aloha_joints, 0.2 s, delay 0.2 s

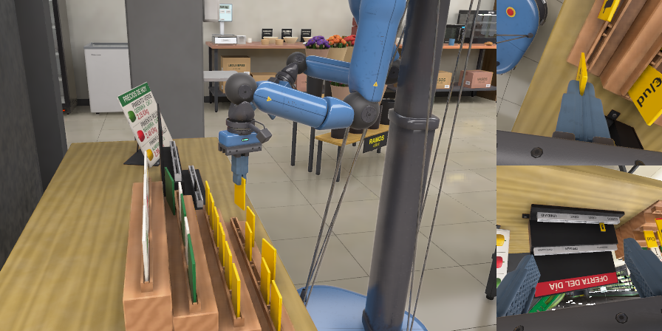R joints 1 -35 135 35 -65 -47, 345 -104 1058, 55 51 -66, -66 75 2, 94. L joints 15 -1 110 0 -108 -77, 410 305 981, 0 0 -100, 88 47 0, 3. Torso joints 840. Base. Camera 401 1322 1383, -1 -94 -34, -100 1 2
[0.263, -0.025, 1.912, -0.004, -1.883, -1.340, 0.03, 0.024, -0.613, 2.355, 0.619, -1.135, -0.827, 1.00, 0.840, 0.000, 0.000, 0.000]

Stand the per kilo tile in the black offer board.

[0.022, 0.062, 1.894, -0.006, -1.957, -1.177, 0.00, 0.023, -0.613, 2.355, 0.619, -1.135, -0.827, 1.00, 0.840, 0.000, 0.000, 0.000]
